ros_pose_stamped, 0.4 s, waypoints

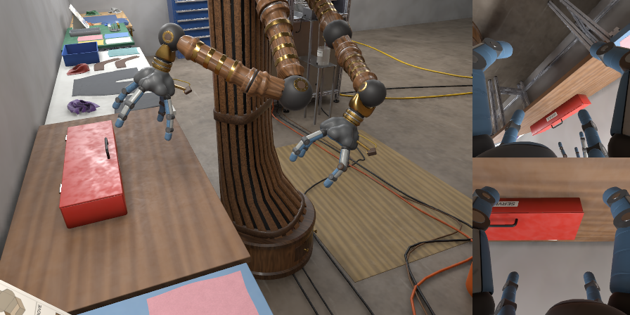R -136 -717 1129, -32 -34 -89, 10 -94 33, 195, tips 0 -110 179, 110 0 179, 0 110 179, -110 0 179. L 407 -547 990, -44 -39 -81, 69 -72 -2, 160, tips 0 89 179, 90 0 179, 0 -90 179, -90 0 179. Base. Camera 643 -1505 1599, -41 76 -51, 89 46 -3
right_pose: {position: {x: -0.1355, y: -0.7166, z: 1.1295}, orientation: {x: 0.971, y: 0.020, z: -0.166, w: 0.173}}
right_gripper: {position: 0.1954}
right_thumb: {thumb_x: 0.0000, thumb_y: -0.1102, thumb_z: 0.1792}
right_index: {index_x: 0.1098, index_y: 0.0002, index_z: 0.1791}
right_middle: {middle_x: -0.0002, middle_y: 0.1101, middle_z: 0.1791}
right_ring: {ring_x: -0.1100, ring_y: 0.0000, ring_z: 0.1792}
left_pose: {position: {x: 0.4066, y: -0.5470, z: 0.9902}, orientation: {x: 0.880, y: 0.360, z: -0.291, w: 0.105}}
left_gripper: {position: 0.1597}
left_thumb: {thumb_x: 0.0000, thumb_y: 0.0894, thumb_z: 0.1785}
left_index: {index_x: 0.0896, index_y: 0.0001, index_z: 0.1789}
left_middle: {middle_x: 0.0000, middle_y: -0.0899, middle_z: 0.1787}
left_ring: {ring_x: -0.0901, ring_y: 0.0000, ring_z: 0.1791}
base: {forward: 0.0000, left: 0.0000, turn_left: 0.000}

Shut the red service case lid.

finished: true
